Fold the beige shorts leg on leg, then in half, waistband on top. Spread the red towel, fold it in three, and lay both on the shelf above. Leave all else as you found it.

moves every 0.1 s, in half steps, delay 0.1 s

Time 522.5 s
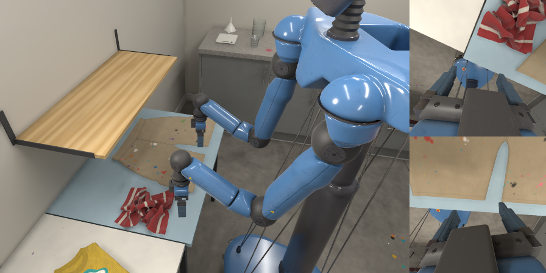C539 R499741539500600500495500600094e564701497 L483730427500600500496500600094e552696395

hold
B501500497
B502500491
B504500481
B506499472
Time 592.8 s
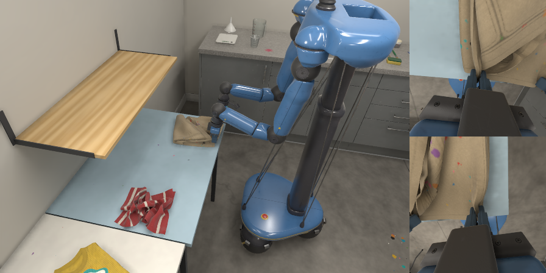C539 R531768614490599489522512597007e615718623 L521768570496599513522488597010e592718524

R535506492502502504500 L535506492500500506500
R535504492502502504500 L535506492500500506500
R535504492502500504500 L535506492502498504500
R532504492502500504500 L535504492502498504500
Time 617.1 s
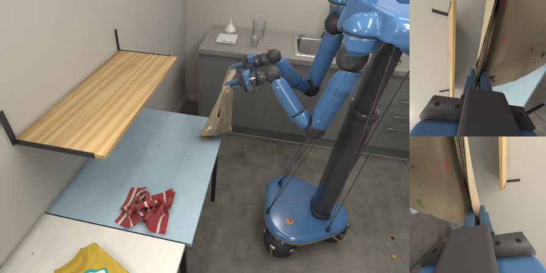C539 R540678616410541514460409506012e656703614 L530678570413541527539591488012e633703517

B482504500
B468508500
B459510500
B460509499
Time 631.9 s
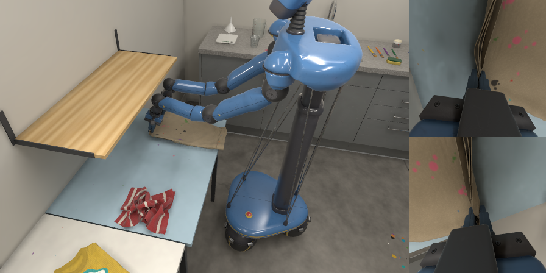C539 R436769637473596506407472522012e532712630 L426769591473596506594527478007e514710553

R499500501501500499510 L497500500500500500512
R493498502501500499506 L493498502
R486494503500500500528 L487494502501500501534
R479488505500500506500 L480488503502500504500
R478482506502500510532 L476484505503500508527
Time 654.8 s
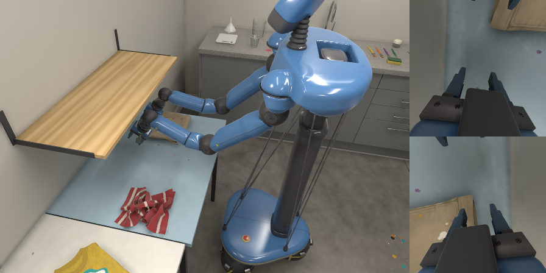C539 R418754585445583495417447519055e529719584 L410754550453583529582553481055e510719501

B497564501
B497565501
B497566500
B497566500
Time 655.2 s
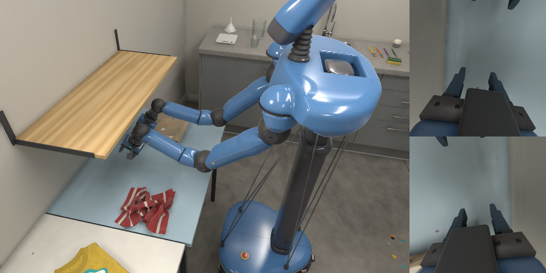C539 R412754556445583494417447518055e523719555 L404754521453583529583553481055e504719472

B497566501
B497564501
B497562500
B498560500
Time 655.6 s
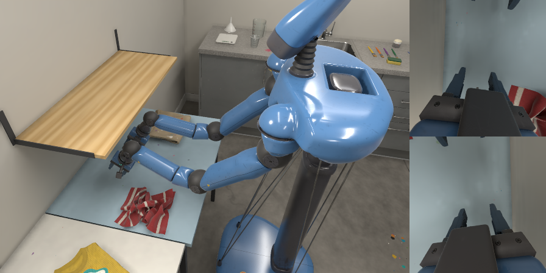C539 R407754527445583494417447518055e518719526 L399754491453583529583553481055e499719443

B498557501
B498553501
B498549500
B498544500
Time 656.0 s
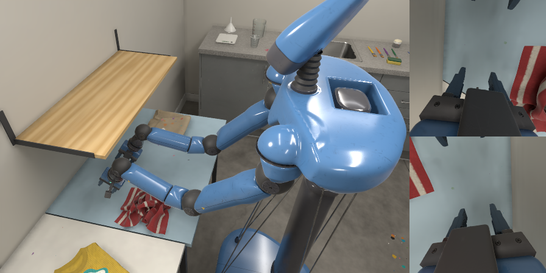C539 R402754501445583494417447518055e513719501 L394754466453583529583553482055e494719418

B498539501
B498533501
B499527500
B499521500
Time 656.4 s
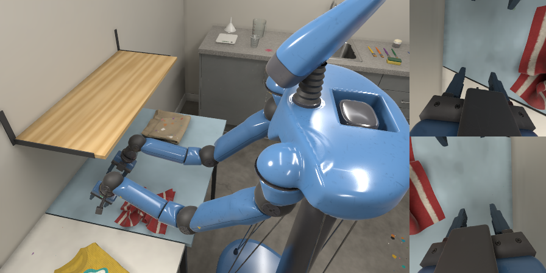C539 R399754483445583494417447518055e510719483 L391754448453583529583553482055e491719400

L500500503 B499514500
B500508500
hold
hold
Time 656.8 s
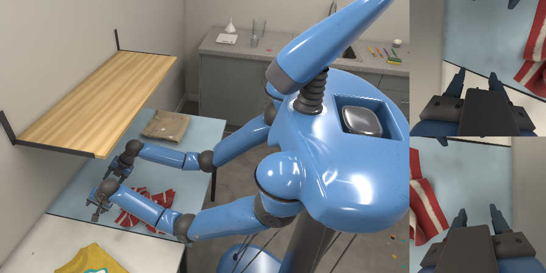C539 R398754476445583494417447518055e509719476 L390754441453583529583553482055e490719393

hold
hold
hold
R510502498500500494500 L508502497497500494500
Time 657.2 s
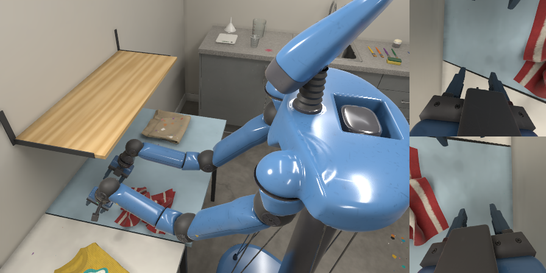C539 R398754477445583494417447518055e509719476 L390754442453583529583553482055e490719394

R518508498501502487496 L520508497494500489495
R527512501501502482500 L531512496491498483500
R535514500501502476493 L537514493489498479492
R540516499501502473500 L541514492489498476500
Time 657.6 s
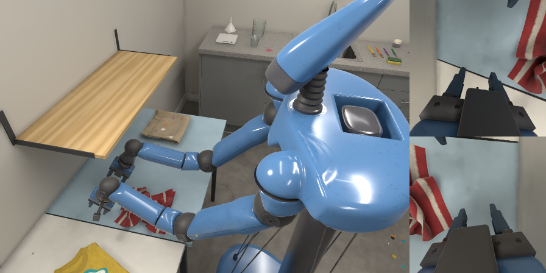C539 R401755476452588495413454518055e508718476 L394756441459588525587546480050e490718394

R540516496499502472500 L541516492488498475497
R538514497499502472497 L541516492488498475500
R538514497501502473494 L541514492488498475497
R541516497501502473500 L542514493488498475500
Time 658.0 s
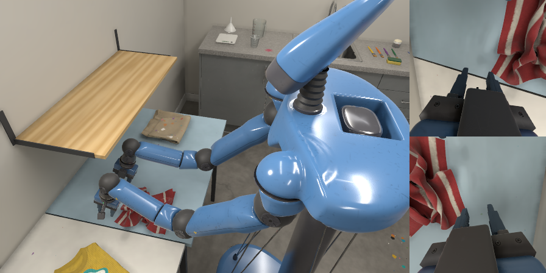C539 R410759476472596495406473520044e505716476 L403759439476596516594527478044e488716396

R540514499501502473500 L541514495489498476500
R531510499501502479500 L532510495491498480500
R523508499500502486500 L524506495494500486500
R511504500500502492500 L513504495496500493500
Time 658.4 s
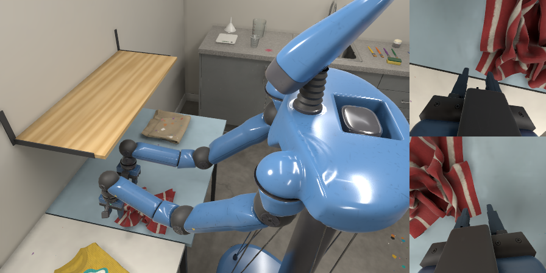C539 R418762476490599496403491521042e503713475 L411762438493599508597509478041e487714398

hold
hold
hold
R503502503500500500497 L503502503499502499497
